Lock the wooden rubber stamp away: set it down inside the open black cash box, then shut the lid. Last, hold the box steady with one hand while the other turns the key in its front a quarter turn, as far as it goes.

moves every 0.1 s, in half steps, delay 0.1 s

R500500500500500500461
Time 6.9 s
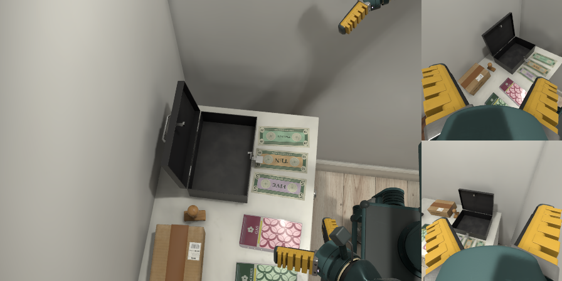C566 R552726430404526488484487598087e660665404 L524735300439545565579535550088e622666255

R493508492502498498500
R482518481506496496500
R469534466509494493500
R456548453513490491500
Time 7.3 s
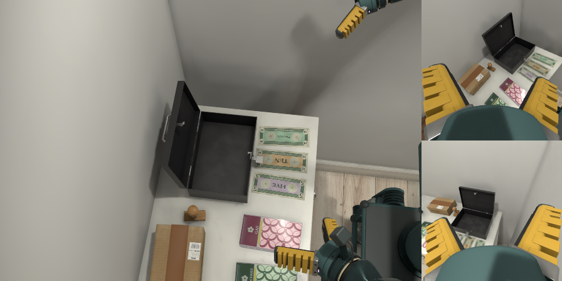C566 R549728428405529487482484597082e659665404 L524735300439545565579535550087e622666255

R447556444515488489500
R441560436517488487500
R443562438517488487500
R443564436519486486500
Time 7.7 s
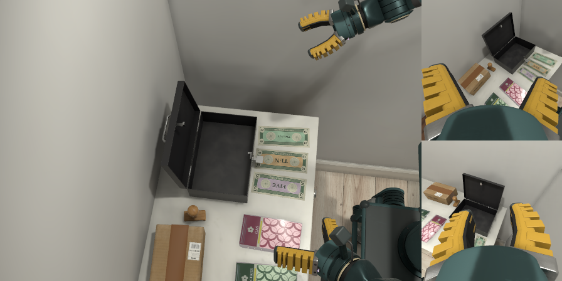C566 R538741415409539483472475593049e647666410 L524735300439545565579535550087e622666255

R443562438519486486500
R443560436517486487500
R443562438517488487500
R443560440517488487500
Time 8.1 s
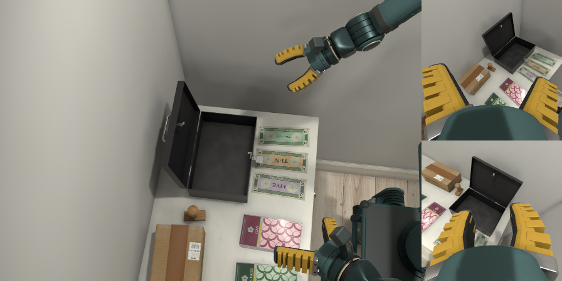C566 R525754402416550480460467585049e629670413 L524735300439545565579535550087e622666255

R443562438517488487500
R445560438517488489500
R443562436519486486500
R443562438519486486500e410526429
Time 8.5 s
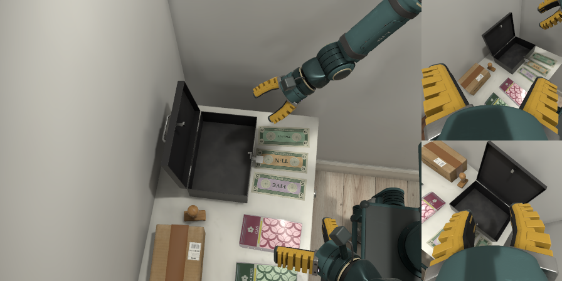C566 R513768388423561479448461576049e609675408 L524735300439545565579535550087e622666255

R443560438517488489500e415528420
R443560436517488489500e422536422
R443562438517488487500e428544429
R443562440519488486500e433550441
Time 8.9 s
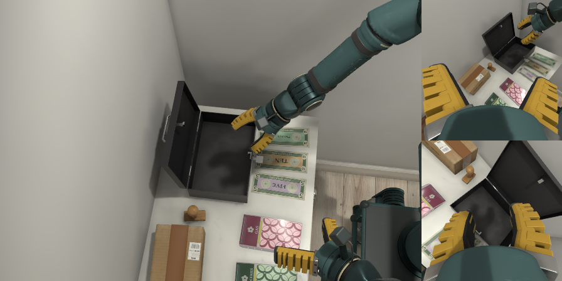C566 R500782374432570481437457565049e590682393 L524735300439545565579535550087e622665255

R443560440519488486500e438556455
R443560438517486487500
R443560438517486489500
R441560440517488489500
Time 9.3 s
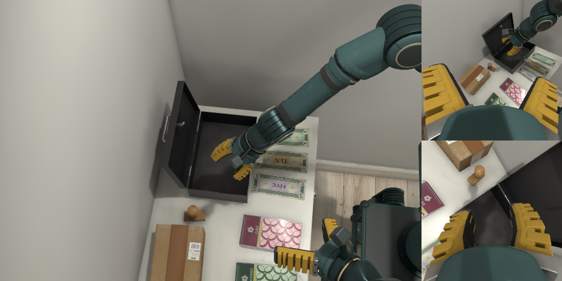C566 R488795361441579484427456552049e576695383 L524735300439545565579535550087e622666255

R443560440517488489500
R445558444517488489500
R456546453513490491500
R467534466509494493500
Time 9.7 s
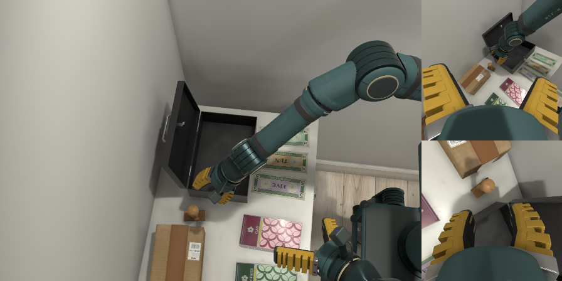C566 R476808348450586490419457539049e565712377 L524735300439545565579535550087e622666255

R482518481506496496500
R493508492
hold
hold
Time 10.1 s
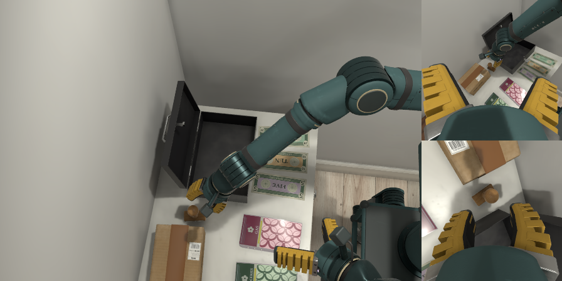C566 R473811345453588492416458536049e561721374 L524735300439545565579535550087e622666255

R498500500
R492512499
R486528497
R477546494
R471554492
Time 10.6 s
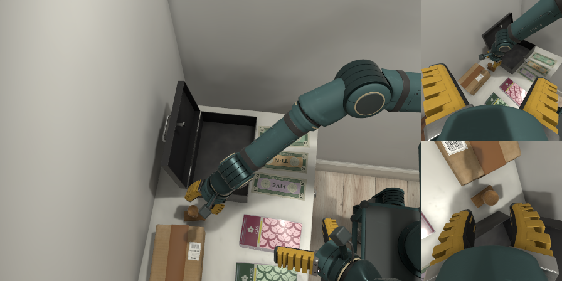C566 R471814344453588492416458536049e560725373 L524735300439545565579535550087e622666255

R471554494
R476544496
R482534497
R486528497
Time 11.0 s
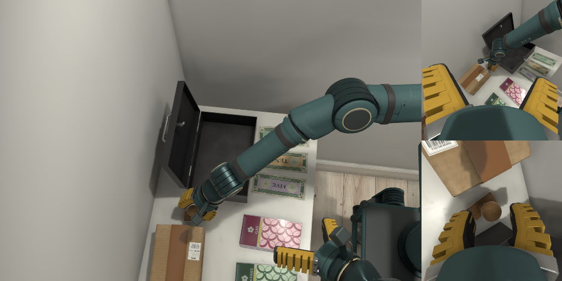C566 R465825343453588492416459536049e557740372 L524735300439545565579535550087e622666255

R490516497
hold
hold
R502500500500500500463
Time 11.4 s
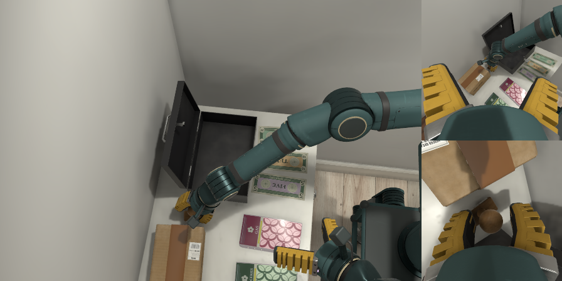C566 R463829343453588492416458536049e557746370 L524735300439545565579535550087e622666255

hold
hold
hold
hold
